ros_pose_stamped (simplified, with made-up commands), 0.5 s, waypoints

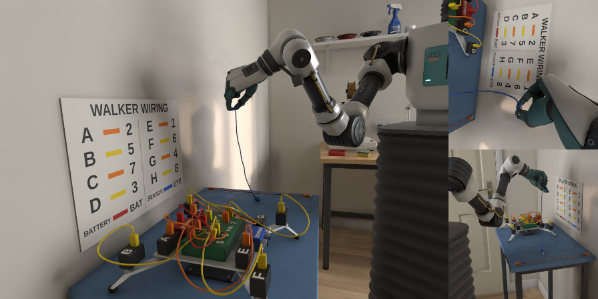R 533 -377 323, -17 -70 -70, 97 -23 0, 1, tips 15 35 124, 16 59 126, 6 45 64, -11 43 57, -22 41 52. Base. Camera 1038 221 324, -60 -78 -16, -79 62 -4
pose: {position: {x: 0.5328, y: -0.3773, z: 0.3228}, orientation: {x: 0.723, y: 0.570, z: -0.307, w: 0.241}}
gripper: {position: 0.0013}
thumb: {thumb_x: 0.0147, thumb_y: 0.0354, thumb_z: 0.1244}
index: {index_x: 0.0156, index_y: 0.0587, index_z: 0.1259}
middle: {middle_x: 0.0065, middle_y: 0.0447, middle_z: 0.0639}
ring: {ring_x: -0.0106, ring_y: 0.0428, ring_z: 0.0569}
little: {little_x: -0.0216, little_y: 0.0413, little_z: 0.0520}
base: {forward: 0.0000, left: 0.0000, turn_left: 0.000}

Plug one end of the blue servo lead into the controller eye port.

pose: {position: {x: 0.5891, y: -0.3257, z: 0.2914}, orientation: {x: 0.794, y: 0.535, z: -0.219, w: 0.190}}
gripper: {position: 0.0000}
thumb: {thumb_x: 0.0159, thumb_y: 0.0448, thumb_z: 0.1215}
index: {index_x: 0.0168, index_y: 0.0497, index_z: 0.1230}
middle: {middle_x: 0.0064, middle_y: 0.0447, middle_z: 0.0641}
ring: {ring_x: -0.0107, ring_y: 0.0429, ring_z: 0.0565}
little: {little_x: -0.0213, little_y: 0.0411, little_z: 0.0515}
base: {forward: 0.0000, left: -0.0001, turn_left: -0.001}
